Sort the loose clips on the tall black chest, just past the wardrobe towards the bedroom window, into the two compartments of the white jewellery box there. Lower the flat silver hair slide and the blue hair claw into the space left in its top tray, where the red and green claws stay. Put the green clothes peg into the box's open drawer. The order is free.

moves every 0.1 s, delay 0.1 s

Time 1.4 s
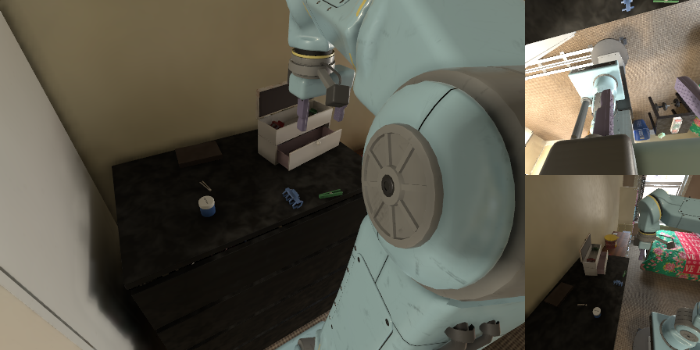C540 R513555352500600501589500545072e521518271

hold
R500498500
R500491500e500491500
R500483500e500482500
R500477500e500478500
R500474500e500479501
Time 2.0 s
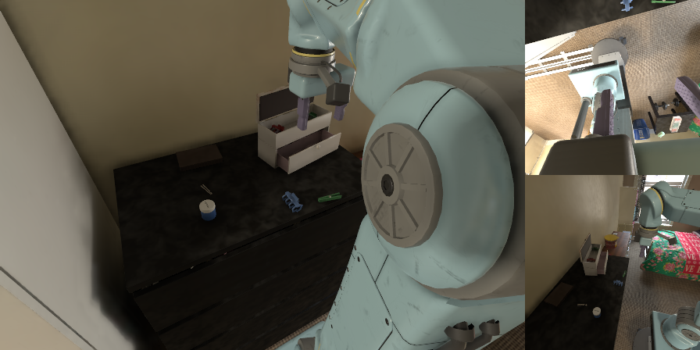C540 R513554352500600501589500545072e521518271

R500475500e500479501
R500479500e500479500
R500481500e500479500
R500480500e500479500
R500483500e500479499
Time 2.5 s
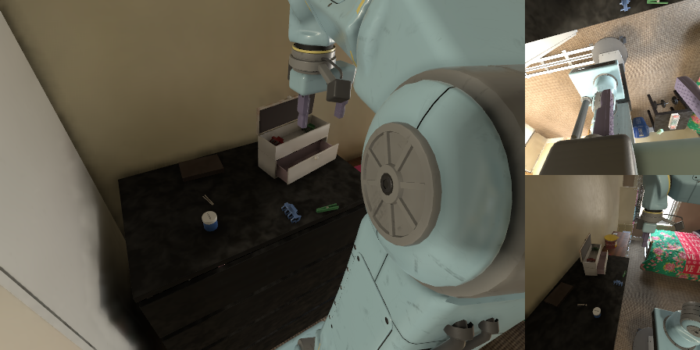C540 R513554352500600501589500545072e521519271

R500490500e500484499
hold
hold
R500500500
hold
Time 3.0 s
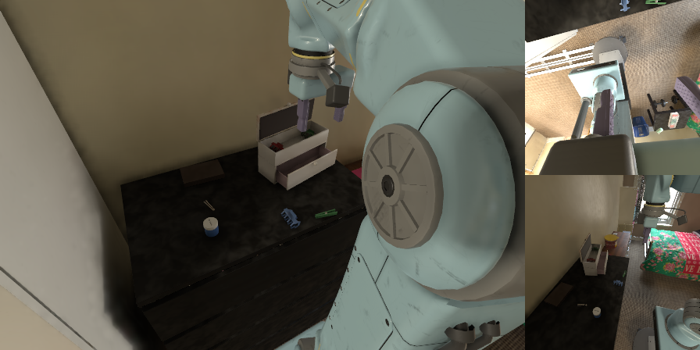C540 R513555352500600501589500545072e521518271

hold
R500506502
R500516505
R500527509
R500537512501500501500
R500543513
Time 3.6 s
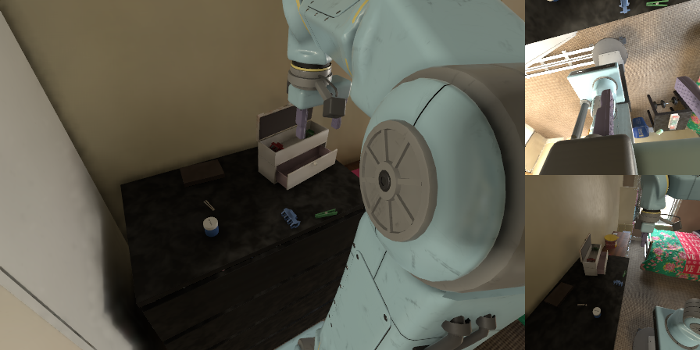C540 R513564355499600501589500545072e521518273

R500545514501500500478
R500546514501500500500
R500546514
R500546514502500501500
R500546515
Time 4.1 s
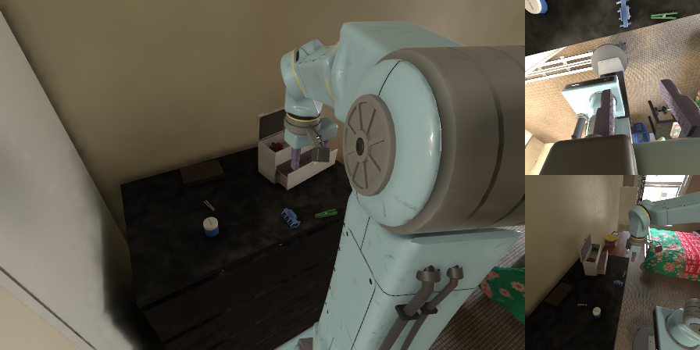C540 R513587362499600502589500545050e520518281

R500545514
R500545514501500500500
R500546514
R500546515502500501500
R500544515
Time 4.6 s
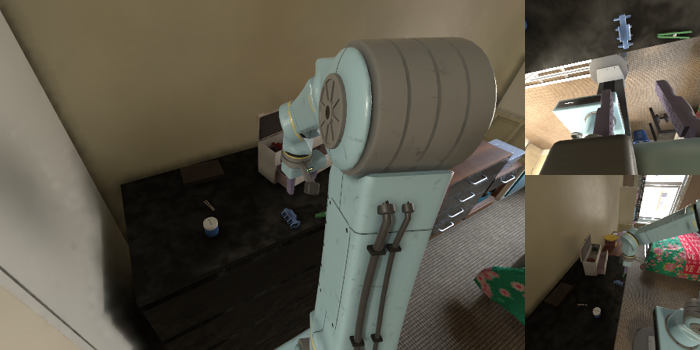C540 R513612370498600504589500545050e519520297

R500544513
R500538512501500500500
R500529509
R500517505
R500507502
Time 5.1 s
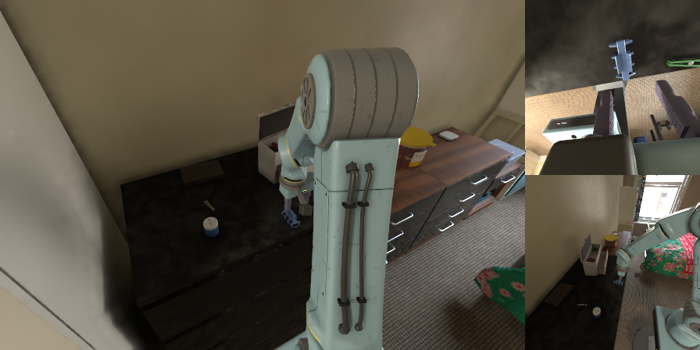C540 R513634376497600506589500545050e518526314

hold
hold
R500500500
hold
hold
